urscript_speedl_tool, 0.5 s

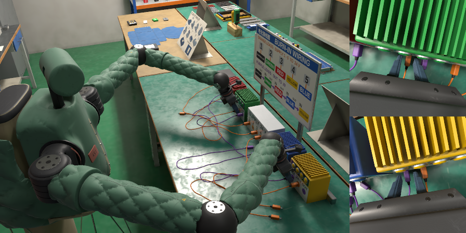R 396 974 1064, 41 91 10, 23 0 -97, 31. L 269 975 1622, 41 91 9, 22 0 -97, 31. Camera 1024, -4 52 85, 100 7 0

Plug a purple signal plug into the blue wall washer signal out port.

speedl(in_tool([-0.001, -0.009, -0.048, 0.00, 0.01, -0.02]), a=5) # right
rq_move(184) # right
speedl(in_tool([-0.014, -0.008, -0.065, -0.09, 0.00, 0.19]), a=5) # left
rq_move(184) # left
